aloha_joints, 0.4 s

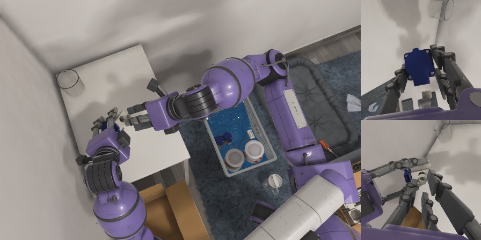R joints 126 84 -41 114 -103 81 94, 724 -149 226, 73 25 -63, -28 -74 -61, 16. L joints 119 27 -11 82 56 -96 -69, 786 -123 191, 40 -65 -65, 68 -26 68, 51. Torso joints 110. Camera 455 74 1062, 16 -31 -94, -92 -38 -3
[2.078, 0.465, -0.192, 1.432, 0.978, -1.677, -1.198, 0.40, 2.205, 1.474, -0.719, 1.993, -1.792, 1.413, 1.645, 0.13, 0.110]

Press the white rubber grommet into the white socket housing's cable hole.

[2.078, 0.466, -0.192, 1.433, 0.979, -1.677, -1.199, 0.28, 2.186, 1.453, -0.731, 1.976, -1.822, 1.393, 1.641, 0.07, 0.110]
